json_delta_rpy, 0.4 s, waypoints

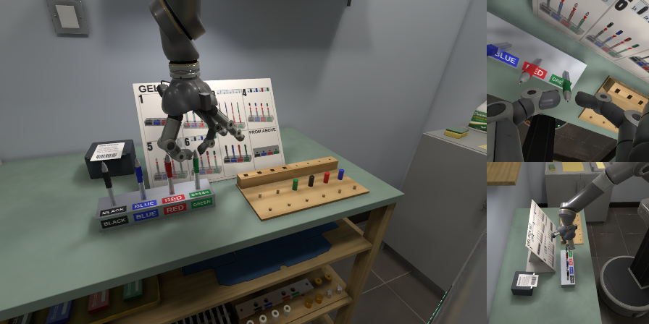R 649 -43 136, 1 -5 -100, 17 -98 5, 19, tips 0 -22 158, 30 123 159, 0 20 161, -30 125 157. Camera 169 194 389, 69 -56 -46, -62 -79 3

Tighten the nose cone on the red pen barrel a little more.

{"arm": {"position": {"x": -0.2, "y": 1.2, "z": 24.1}, "rotation": {"roll": 0.0, "pitch": -0.1, "yaw": 4.2}, "thumb": {"thumb_x": 0.0, "thumb_y": 0.1, "thumb_z": 0.0}, "index": {"index_x": 0.0, "index_y": 2.0, "index_z": -1.9}, "middle": {"middle_x": 0.0, "middle_y": -0.1, "middle_z": -0.1}, "ring": {"ring_x": 0.0, "ring_y": -0.2, "ring_z": 0.4}}}
